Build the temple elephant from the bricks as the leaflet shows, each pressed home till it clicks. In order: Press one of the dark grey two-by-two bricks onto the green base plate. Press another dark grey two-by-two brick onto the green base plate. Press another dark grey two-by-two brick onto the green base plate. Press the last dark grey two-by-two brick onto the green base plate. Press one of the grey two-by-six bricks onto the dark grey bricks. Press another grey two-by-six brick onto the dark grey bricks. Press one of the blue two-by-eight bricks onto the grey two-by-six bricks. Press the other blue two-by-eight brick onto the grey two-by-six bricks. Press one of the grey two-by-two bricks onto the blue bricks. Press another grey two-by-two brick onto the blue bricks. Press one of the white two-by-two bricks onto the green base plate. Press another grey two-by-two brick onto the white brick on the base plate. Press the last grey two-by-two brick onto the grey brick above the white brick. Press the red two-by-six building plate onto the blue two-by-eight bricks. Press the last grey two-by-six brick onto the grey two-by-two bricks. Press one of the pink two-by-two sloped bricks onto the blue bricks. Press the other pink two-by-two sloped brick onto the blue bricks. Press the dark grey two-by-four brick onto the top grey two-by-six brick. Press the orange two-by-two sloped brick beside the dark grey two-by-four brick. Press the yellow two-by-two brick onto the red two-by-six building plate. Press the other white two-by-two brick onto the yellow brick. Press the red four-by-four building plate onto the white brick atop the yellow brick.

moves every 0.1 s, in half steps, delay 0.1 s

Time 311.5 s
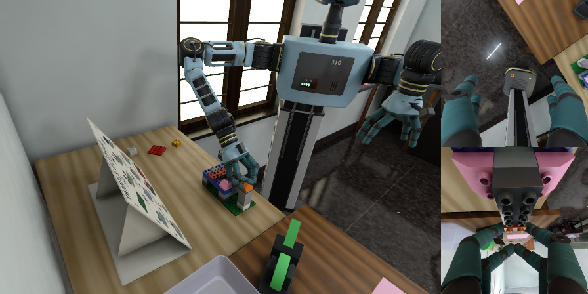C532 R534627402549569447576496565025t519480630i519521631m481505626r481495626e478553493 L624579401500600501400500499112t519566631i519434631m481434631r481566631e694540427

hold
hold
R501506502
R501510502
R501514502
R501516502
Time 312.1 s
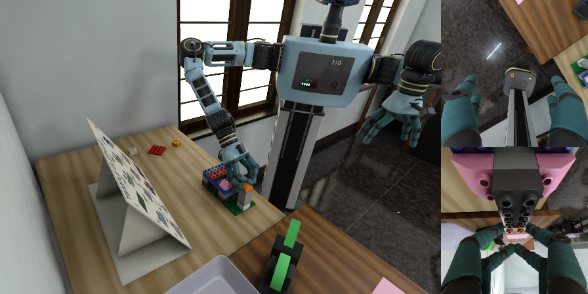C532 R534627402549569447576496565024t519480630i519521631m481505626r481495626e478553492 L624579401500600500400500499112t519566631i519434631m481434631r481566631e694540427

R503514501500500500500
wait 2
R501510502
hold
Rt500518494i500468484m500484491r500516491
R501504502t500506498i500488496m500495497r500505497
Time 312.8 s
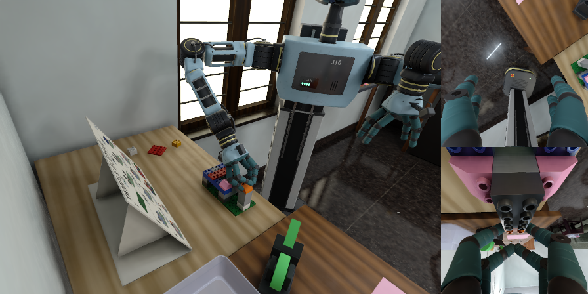C532 R534628402549569446576496565025t518480630i519521631m481505626r481495626e478553492 L624579401500600500400500499112t519566631i519434631m481434631r481566631e694540427

R501498502t500499500i500501500m500501500r500499500
Rt500497500i500503500m500503500r500497500
R501494504t500495500i500504500m500504500r500496500
R501480504t500488500i500510499m500517503r500483503
R500464506t500492501m500519504r500481504
R486458523501498502500i500504500m500517504r500483504
